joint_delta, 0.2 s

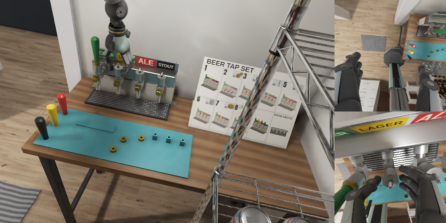R joints 95 25 -128 63 -59 19 -134, 647 -275 180, -1 0 -100, -7 -100 0, 41, tips 0 -30 145, 23 28 146, 0 29 147, -23 28 147. L joints 143 19 -128 93 -72 48 -115, 536 145 543, 0 0 -100, 0 -100 0, 126, tips 0 76 145, 23 -74 147, 0 -74 147, -23 -74 147. Torso joints 898. Base. Camera -111 -552 671, 75 5 -66, 17 -98 12

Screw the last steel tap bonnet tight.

R499499500498500501501491t500506499i500495500m500494500r500496500 B500500500
